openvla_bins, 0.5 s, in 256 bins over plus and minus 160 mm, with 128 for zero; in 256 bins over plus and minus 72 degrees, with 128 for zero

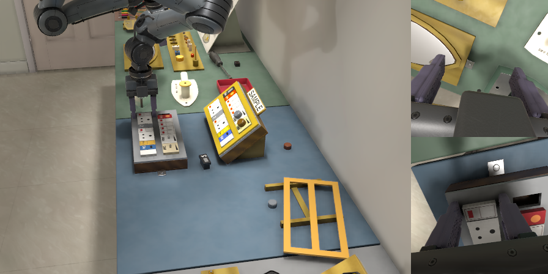R -195 -77 1488, 0 84 54, 99 -9 14, 53. L -175 -380 1776, 6 75 66, 35 60 -71, 94. Base. Camera 789, 0 -84 -54

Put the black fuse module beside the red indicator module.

135 118 113 128 132 130 168 128 128 128 128 128 128 254 128 128 128
